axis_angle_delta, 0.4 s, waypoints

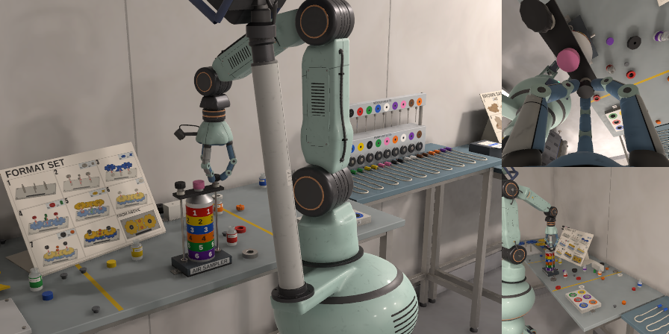R 285 29 1091, 1 2 -100, 28 -96 -2, 20, tips 0 -18 145, 16 9 145, -16 9 145. Base. Camera -763 1107 1539, 63 -73 -27, -76 -65 -2

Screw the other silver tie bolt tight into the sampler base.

position: 0.0 -0.1 0.1; rotation: 0.01 0.03 -1.00 14.7; gripper: 0.5; thumb: 0.0 1.9 -1.0; index: -2.5 -1.3 -1.7; middle: 2.5 -1.5 -1.7
base: 0.0 0.0 0.0
